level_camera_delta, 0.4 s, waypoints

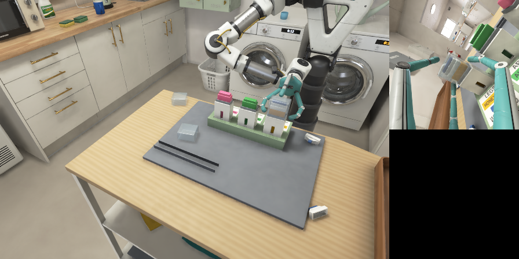R 261 445 640, -50 2 -87, 2 100 2, 84, tips 0 -50 199, 42 22 199, -43 23 199. Base. Camera 601, -2 64 77, 100 3 0

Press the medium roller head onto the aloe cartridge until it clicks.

R511488518t500501500i500502500m500500500 B500500500
